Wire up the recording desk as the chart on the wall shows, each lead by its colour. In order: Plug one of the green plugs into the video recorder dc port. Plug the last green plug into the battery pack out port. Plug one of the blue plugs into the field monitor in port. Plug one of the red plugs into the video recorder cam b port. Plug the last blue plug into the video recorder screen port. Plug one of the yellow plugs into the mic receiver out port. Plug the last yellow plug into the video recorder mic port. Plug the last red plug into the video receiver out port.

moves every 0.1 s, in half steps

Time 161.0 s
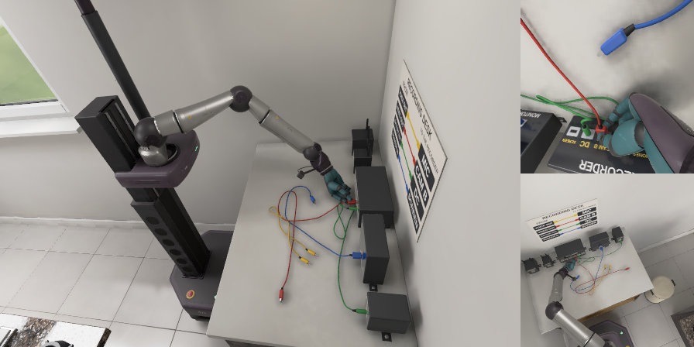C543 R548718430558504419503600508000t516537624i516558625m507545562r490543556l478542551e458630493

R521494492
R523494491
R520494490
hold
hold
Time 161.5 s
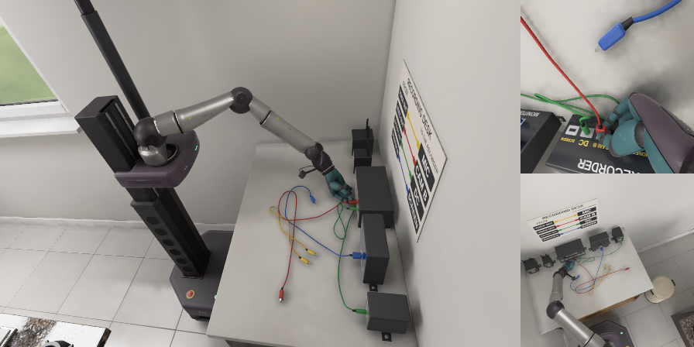C543 R549718430558504419503600508000t517537624i516557625m507545562r490543556l478542551e458630491

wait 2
R506496494
R499496498t501522491i504478490
R499494498t500508498i501492498
Rt500499500i500501500
R502492496t500497500i499503500
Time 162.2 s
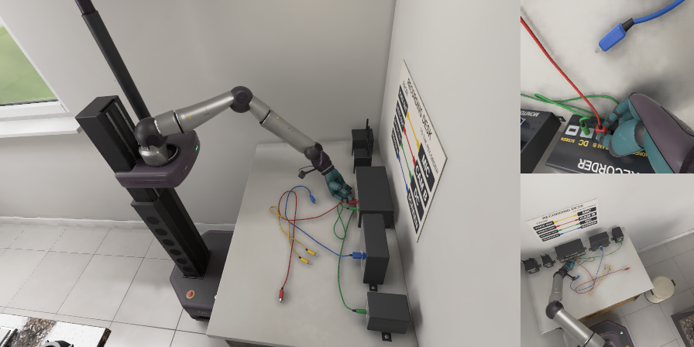C543 R549718430558504419504600508001t516536624i516559626m507545562r490543556l478542551e458630492

Rt500495500i499504500
Rt499494500i499504499m500499505r500499502l501498502
Ri500504499m500499504r500498506l500499503
Rm499499507r500499505l500498506
Ri500501500
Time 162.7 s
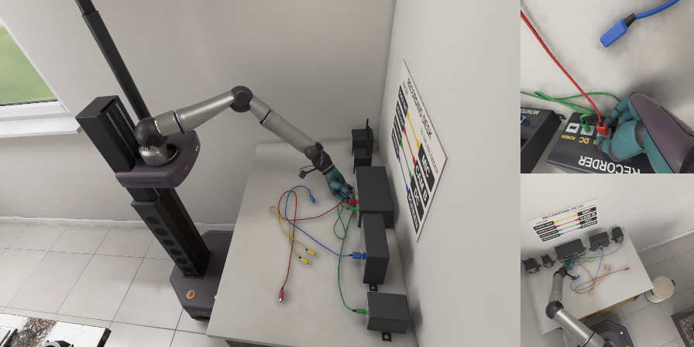C543 R550717430559504419504600508010t516530624i515565625m507544567r490541561l478540555e458629492

Rm499501504r500500502l500500503
Ri499500501m500501503r500500502l500500502
Rm500500502
Rm500500502r500500502
R496498500i500499500m500500502l501500501
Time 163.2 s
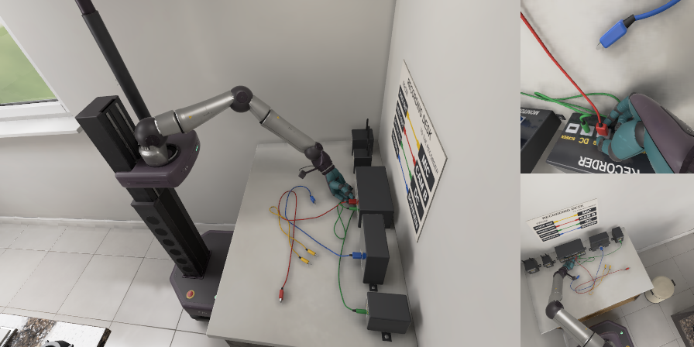C543 R550718430559504419504600508010t516529624i515565626m506544573r490541564l478539559e458629492

R493496504499502503500m500500502
R490496511i500499500r500499501
R484494519
R475490532t499497500i500502500r500499501
R466482544
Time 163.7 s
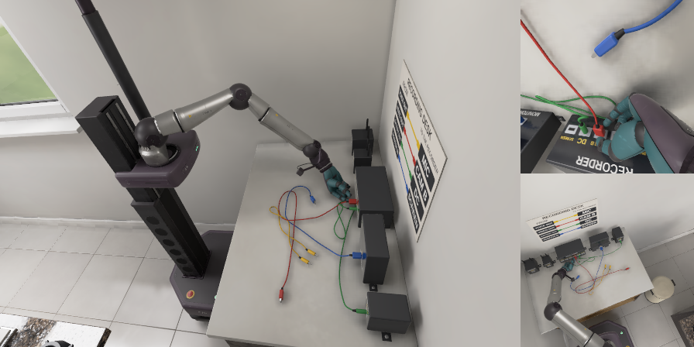C543 R547717433558504419502600507012t515528624i515565626m506544574r490540566l479539559e457628494

R457464548507502496500
R446442538518506491500
R442432524531510486500
R448436515539512483500
R457450510544514480500
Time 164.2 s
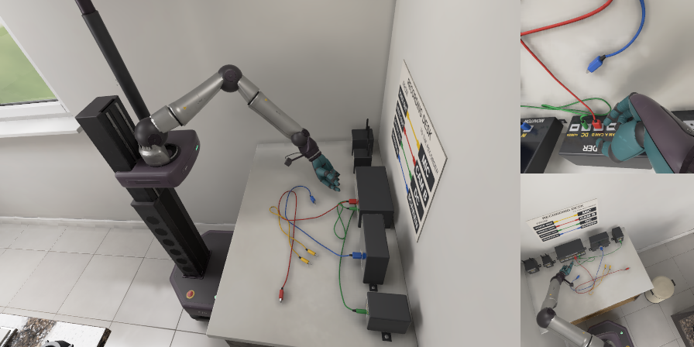C543 R537707440555514418510597523014t515526624i515566626m506544574r490540566l479539559e451612502

R467460508545516477500
R473466505545518477500
R477470505545518477500
R479474504545518477500
R480476505545516477500
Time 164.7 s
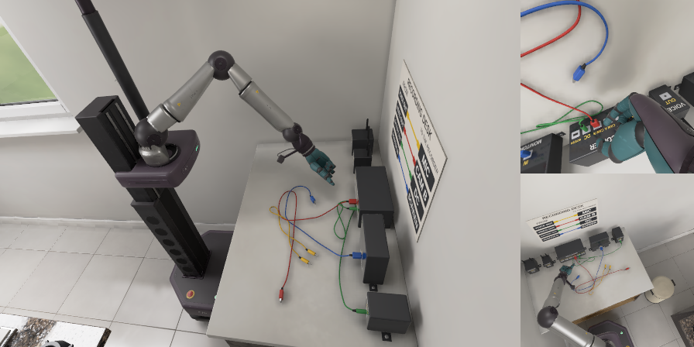C543 R532701441549532418529582549014t515526624i515566626m506544574r490540566l479539559e448597496

R482478504544518476500
R482480504544518476500
R483482503544520476500
R483482503544520476500
R484482500544520476500
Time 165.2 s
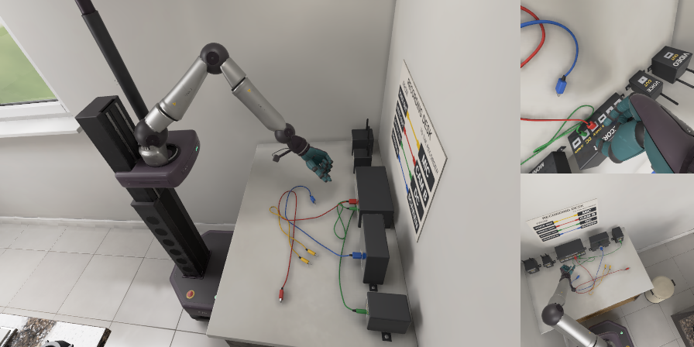C543 R529699443545548425548558566014t515526624i515566626m506544574r490540566l479539559e446587488

R485484502544520476500
R485484502544520476500
R487486501543520474500e494472445
R485488502543522474500
R487488501541522475500
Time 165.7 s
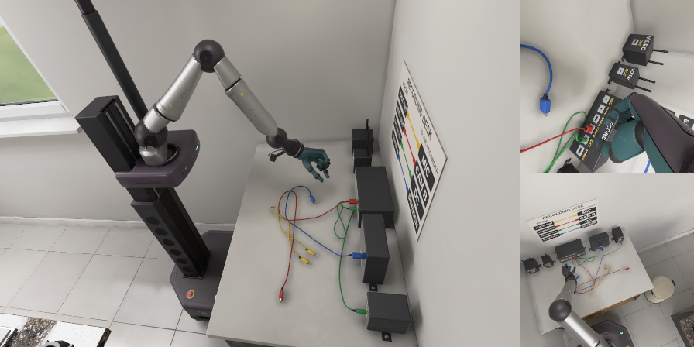C543 R526697444544562435565528571014t515526624i515566626m506544574r490540566l479539559e444581478

R487488501541522475500
R486490499541522475500
R486490499541524475500
R487492501541524475500
R487492501539526476500
